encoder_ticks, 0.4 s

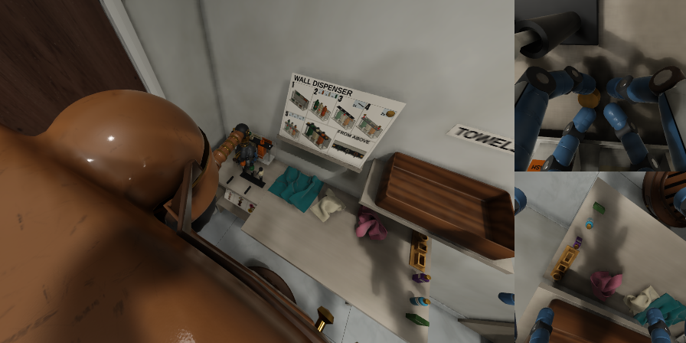R joints 83 74 -70 127 88 -115 -49, 487 -454 468, 0 0 -100, 0 100 0, 195, tips 0 -110 179, 109 0 179, 0 109 179, -109 0 179. L joints 78 37 -66 73 38 -90 -50, 570 634 21, 2 -8 -100, -84 54 -6, 29, tips 0 23 175, 24 4 176, -4 -25 176, -20 0 174. Torso joints 510. Base. Head 45 53. Camera 87 53 946, 42 42 -80, 71 -70 0
2991,2887,1250,3490,3052,736,1486,195,0,-110,179,109,0,179,0,109,179,-109,0,179,2939,2470,1297,2874,2486,1026,1474,29,0,23,175,24,4,176,-4,-25,176,-20,0,174,510,0,0,2048,2563,2654

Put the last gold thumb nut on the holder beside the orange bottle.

2991,2887,1250,3490,3052,736,1486,195,0,-110,179,109,0,179,0,109,179,-109,0,179,2940,2471,1297,2873,2487,1027,1472,13,0,22,175,17,0,173,0,-18,173,-19,0,173,510,0,0,2048,2563,2654
